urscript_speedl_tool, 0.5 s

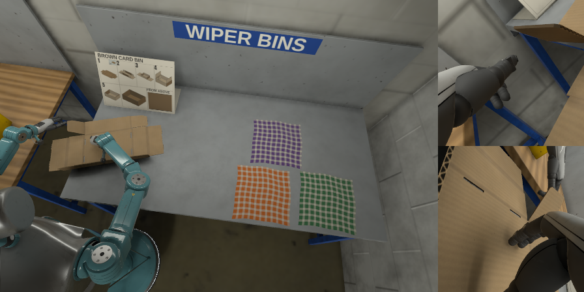R -558 1141 556, 6 97 25, -93 -3 36, 96, tips 15 -13 123, 21 97 126, 4 106 125. L -835 1153 640, 8 99 12, -23 13 -96, 0, tips 64 -96 80, 23 -80 105, 5 -84 111. Base. Camera 1978, 4 90 44, 100 -5 0

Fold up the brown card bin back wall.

speedl(in_tool([0.000, 0.000, 0.000, 0.00, 0.00, 0.00]), a=5) # right
rq_move(1) # right
set_thumb([0.000, 0.000, 0.000]) # right
set_index([-0.002, -0.003, -0.001]) # right
set_middle([0.000, 0.000, 0.000]) # right
speedl(in_tool([0.093, -0.123, -0.023, -0.11, -0.08, 0.01]), a=5) # left
rq_move(255) # left
set_thumb([0.000, 0.000, 0.000]) # left
set_index([0.000, 0.000, 0.000]) # left
set_middle([0.000, 0.000, 0.000]) # left
set_base([0.000, 0.000, 0.000])
